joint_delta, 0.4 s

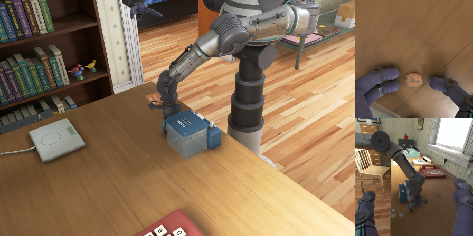R joints 154 36 -23 106 58 -86 -61, 313 -213 301, 24 97 -7, 96 -23 16, 83, tips 0 -50 96, 8 49 97, -8 49 97. L joints 94 -10 26 56 -38 -45 76, 397 30 -1, 1 0 -100, -82 -57 -1, 29, tips 0 21 84, 8 -20 85, -8 -20 85. Torso joints 294. Camera 805 692 590, -45 -68 -58, -82 58 -5

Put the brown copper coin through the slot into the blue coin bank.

R499500501499500500500500 L493498498493500502499496t500495499i500503500m500503500
